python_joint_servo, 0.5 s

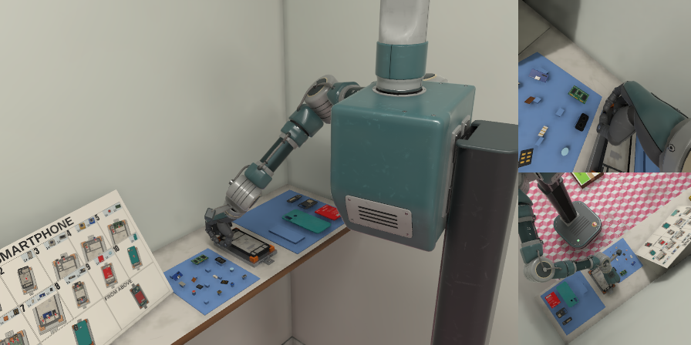R joints 79 34 -124 89 30 -50 105, 584 -142 889, -1 -1 -100, 98 -18 0, 1, tips 18 34 106, 18 57 108, 6 44 64, -10 41 58, -22 41 52. Torso joints 860. Base. Camera -190 711 1630, 54 -74 -41, -82 -57 -5
arm.servo_j([1.379, 0.585, -2.165, 1.549, 0.528, -0.873, 1.829])
arm.gripper.move(0.001)
arm.move_thumb(0.018, 0.034, 0.106)
arm.move_index(0.018, 0.057, 0.108)
arm.move_middle(0.006, 0.044, 0.064)
arm.move_ring(-0.010, 0.041, 0.058)
arm.move_little(-0.022, 0.041, 0.052)
torso.move(0.860)
base.move(0.000, 0.000, 0.000)

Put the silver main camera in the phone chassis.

arm.servo_j([1.329, 0.647, -2.111, 1.406, 0.560, -0.734, 1.695])
arm.gripper.move(0.000)
arm.move_thumb(0.018, 0.038, 0.105)
arm.move_index(0.019, 0.053, 0.106)
arm.move_middle(0.006, 0.045, 0.064)
arm.move_little(-0.021, 0.041, 0.052)
torso.move(0.862)
